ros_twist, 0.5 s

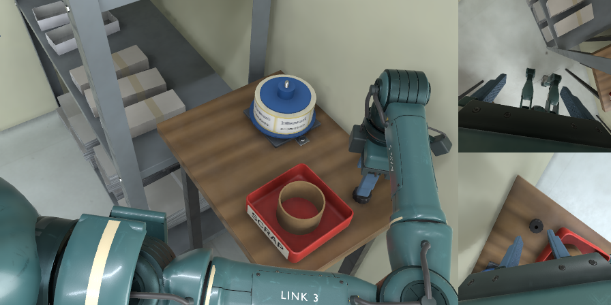R 361 -537 61, 1 0 -100, -100 4 -1, 50. L 388 152 269, 0 0 -100, 0 -100 0, 110. Base. Camera -138 -362 712, 62 9 -78, 15 -99 1

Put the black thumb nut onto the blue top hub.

right_twist: {linear: {x: -0.011, y: -0.010, z: -0.008}, angular: {x: 0.00, y: -0.01, z: -0.05}}
right_gripper: {position: 0.050}
left_twist: {linear: {x: 0.000, y: 0.000, z: 0.000}, angular: {x: 0.00, y: 0.00, z: 0.00}}
left_gripper: {position: 0.110}
cmd_vel: {linear: {x: 0.000, y: 0.000}, angular: {z: 0.000}}
